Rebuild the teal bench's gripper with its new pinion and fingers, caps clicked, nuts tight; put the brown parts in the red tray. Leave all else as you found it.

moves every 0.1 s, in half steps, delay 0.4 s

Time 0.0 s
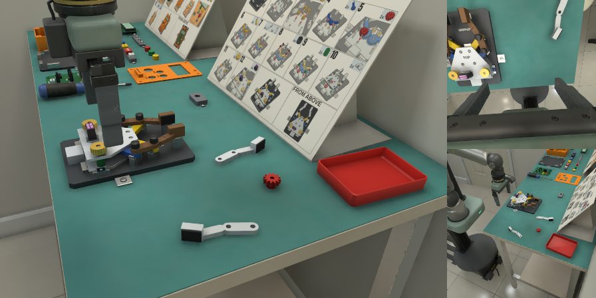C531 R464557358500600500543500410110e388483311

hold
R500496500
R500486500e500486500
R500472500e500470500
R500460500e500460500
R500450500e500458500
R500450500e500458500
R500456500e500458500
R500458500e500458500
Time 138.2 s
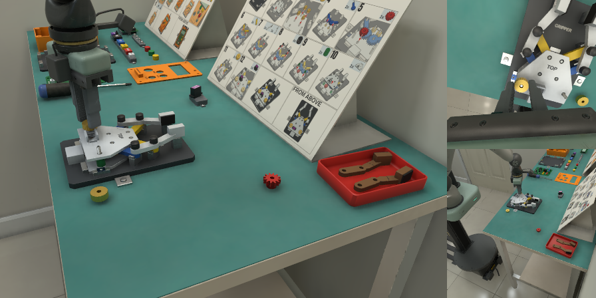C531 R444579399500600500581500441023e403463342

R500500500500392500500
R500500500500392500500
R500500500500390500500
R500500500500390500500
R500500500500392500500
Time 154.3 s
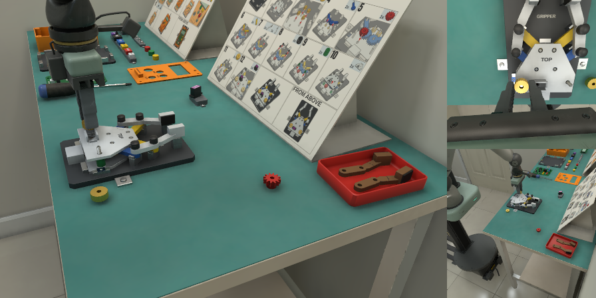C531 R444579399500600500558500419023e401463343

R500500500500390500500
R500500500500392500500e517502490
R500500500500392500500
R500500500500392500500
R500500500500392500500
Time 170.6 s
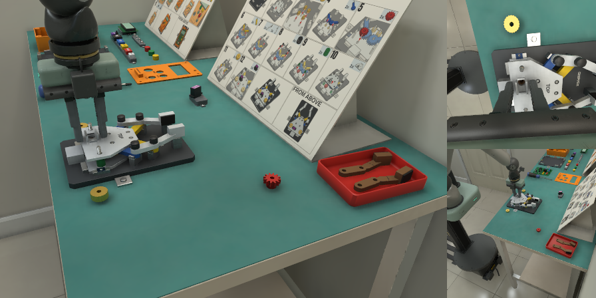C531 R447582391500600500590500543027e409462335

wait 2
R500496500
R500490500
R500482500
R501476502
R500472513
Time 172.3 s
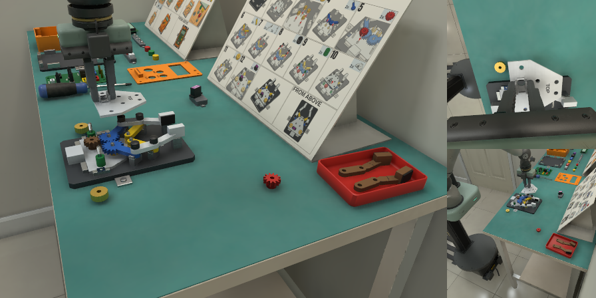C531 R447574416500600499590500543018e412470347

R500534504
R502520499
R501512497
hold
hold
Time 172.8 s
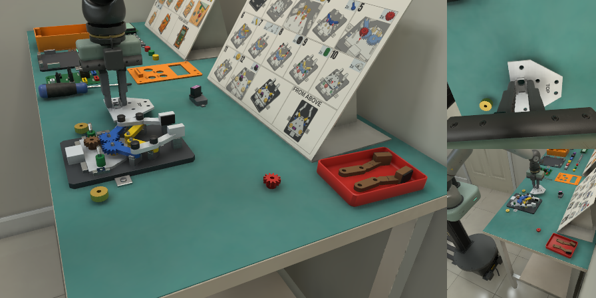C531 R447587431500600500590500543018e416482360

R500500500
hold
R500500500500500500510
R500500500500500500509
hold
hold
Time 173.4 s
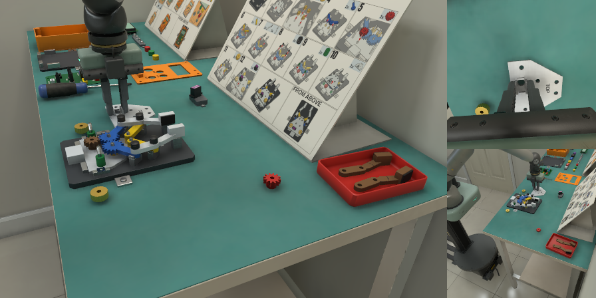C531 R447590431500600500590500543018e417483361

hold
R500494500
R499486498
R498474492500506500500
R500464480500516500500
R498456454500538500500
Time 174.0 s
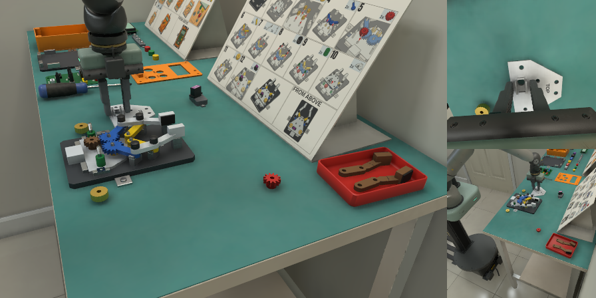C531 R447590431500600500590500543027e417483361

R498456426500562500504
R497466404500578500500
R496478393500586500500
R495488392500588500500
R494494399498582501500
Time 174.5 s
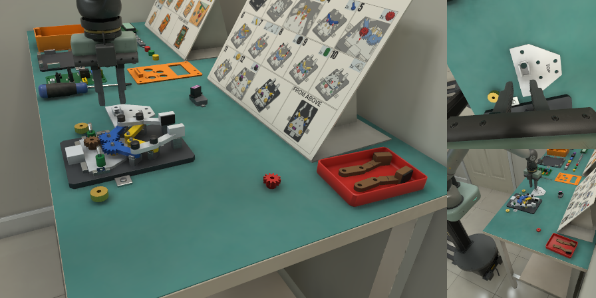C531 R447581423500600500597500523027e413476356

R495500425499560503500
R497500453500538500500
R500500478500518500500
R499500494498506501500
hold
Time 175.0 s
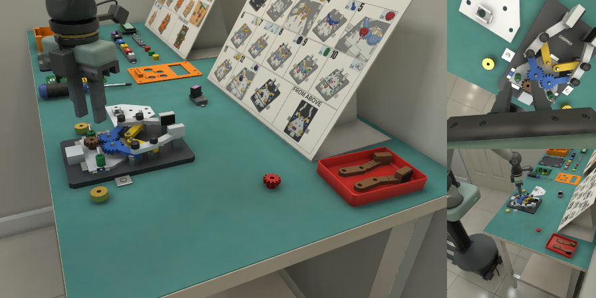C531 R445576396500600500585500448031e403462340

hold
R501506502
R501514502
R500524500
R500530500
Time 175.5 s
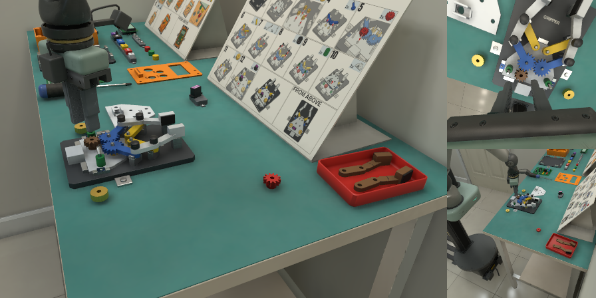C531 R445576391500600500578500437031e401460337

R500528500
R500524500
R500518500
R500512500
hold
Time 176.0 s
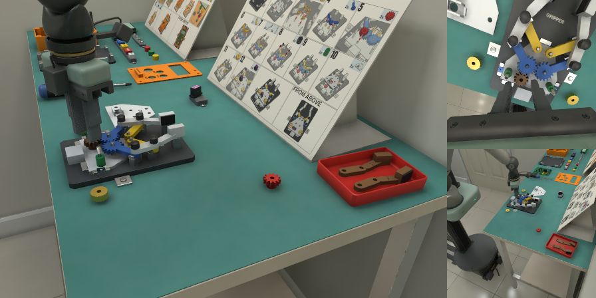C531 R445582392500600500578500438031e403462340

hold
R500500500500500500469
hold
hold
hold
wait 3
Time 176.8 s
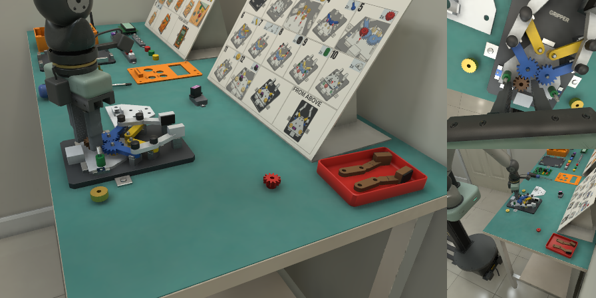C531 R445585391500600500578500438031e404463342

hold
R500496500
R500490500
R500484500
R500476500
R500466500
R504462500
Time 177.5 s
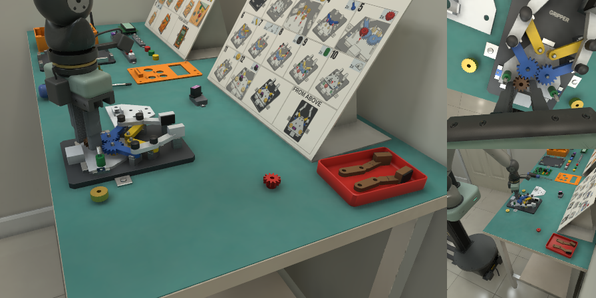C531 R445585391500600500578500438025e404463342

R520464495502502499500
R541470489501506497500
R571482482500510496500
R594494478502512495500
R607498474504516494500
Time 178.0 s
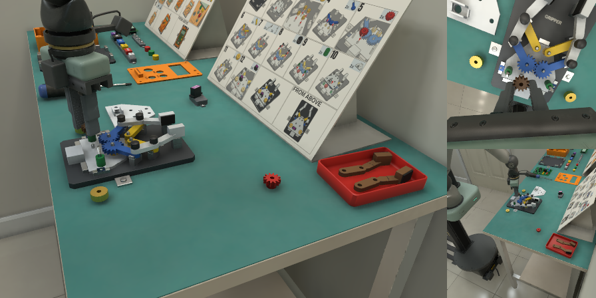C531 R445578391500600500578500438025e402461338

R609500473506516493500
R609502473505516491500
R611502472503516492500e543526511
R610504475504516494500
R610510475506516493500
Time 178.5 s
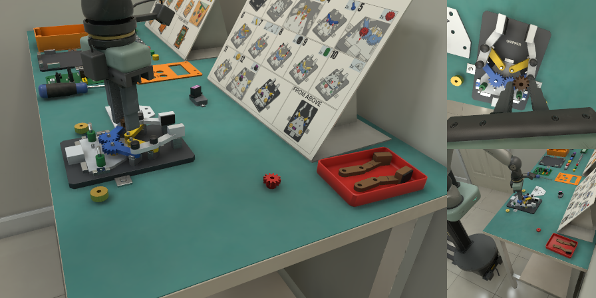C531 R466573386504600501571498430025e408462337

R611512472506516493500
R609510473505516491500
R609512473505516491500
R609512473506514493500
R610512479506514493500
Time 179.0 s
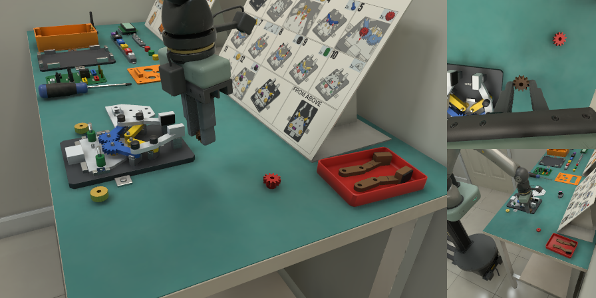C531 R496574379510599504560497420025e421470338

R607512487506516493500
R601512503506516495500
R593510518506514495500
R568508521504510494500
R542506518503506496500
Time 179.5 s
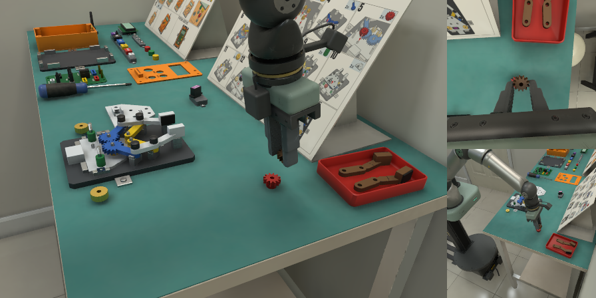C531 R526577371517598507547498412025e438484338

R520502510
hold
R498500501501500497500
hold
R500500500500500500500
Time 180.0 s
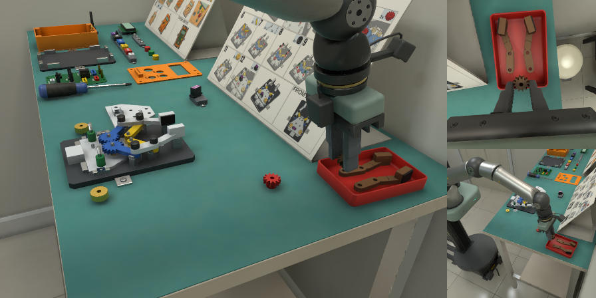C531 R547580374522597508537500407025e451504339

hold
hold
R500504500
R500512500
R502520499
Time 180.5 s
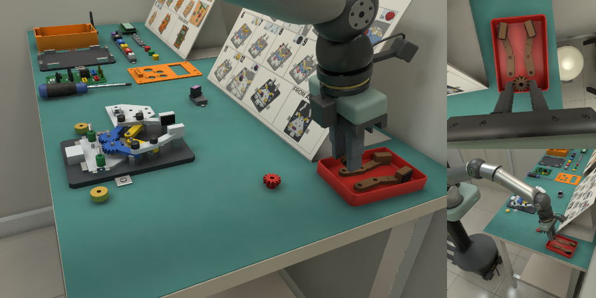C531 R548580374523597509537500407025e451504339

R502526499
R500526500500502500500
R500520500
R500512500
R500508500
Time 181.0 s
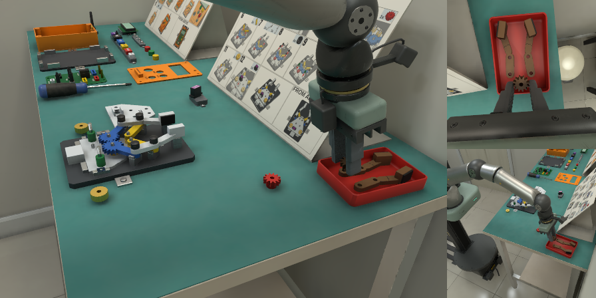C531 R548583374523597509537500407025e452506339

hold
hold
hold
R500500500500500500510
R500500500500500500506
